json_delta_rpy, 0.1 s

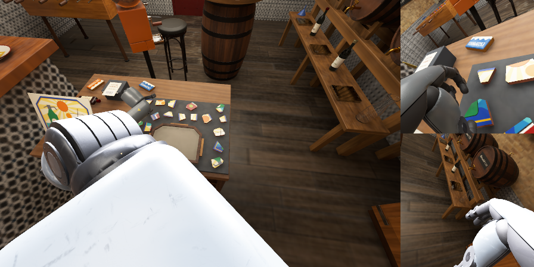R 560 -232 1346, 0 0 -100, 100 0 0, 96, tips 17 -13 122, 29 106 123, 6 107 125, -18 107 121. L 246 705 865, 2 3 -100, -18 -98 -3, 30, tips 17 -15 108, 27 -78 109, 6 -44 75, -13 -40 66. Base. Head 47 57. Camera 98 51 1513, 37 39 -84, 73 -68 0

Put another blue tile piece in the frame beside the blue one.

{"left": {"position": {"x": -0.5, "y": -0.7, "z": -6.1}}}
